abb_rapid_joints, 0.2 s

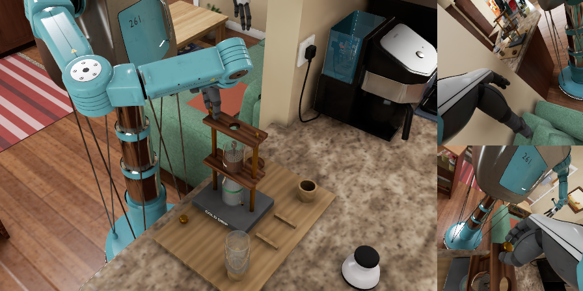R joints 73 39 -72 85 114 -94 -85, 405 -169 330, 0 1 -100, -67 74 1, 29, tips 15 25 124, 21 69 125, 4 70 125. L joints 75 115 -108 105 134 -48 -90, 200 510 244, 0 0 -100, -64 77 0, 96, tips 15 12 123, 21 -106 124, 4 -106 125. Torso joints 582. Base. Camera 772 -912 938, -32 68 -66, 91 42 -1
T_ROB_R: MoveAbsJ [73.4,38.9,-72.1,85.2,113.5,-93.6,-85.5], vmax, fine, tool0;
T_ROB_R: g_MoveTo 29.5;
T_ROB_R: Set_thumb [14.6,24.9,124.1];
T_ROB_R: Set_index [20.9,69.2,125.3];
T_ROB_R: Set_middle [4.3,69.7,125.4];
T_ROB_L: MoveAbsJ [74.9,115.2,-107.7,104.6,133.8,-47.8,-89.7], vmax, fine, tool0;
T_ROB_L: g_MoveTo 96.0;
T_ROB_L: Set_thumb [15.2,12.0,123.1];
T_ROB_L: Set_index [21.2,-105.7,124.2];
T_ROB_L: Set_middle [4.1,-106.2,125.3];
Set_torso [582.2];
Set_base [0.0,0.0,0.0];

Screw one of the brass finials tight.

T_ROB_R: MoveAbsJ [75.8,32.3,-74.5,78.5,112.7,-104.5,-101.5], vmax, fine, tool0;
T_ROB_R: g_MoveTo 29.3;
T_ROB_R: Set_thumb [14.7,25.2,124.2];
T_ROB_R: Set_index [20.8,69.2,125.2];
T_ROB_R: Set_middle [4.4,69.5,125.4];
T_ROB_L: MoveAbsJ [74.9,115.3,-107.6,104.7,133.8,-47.8,-89.8], vmax, fine, tool0;
Set_base [0.0,-0.1,0.0];
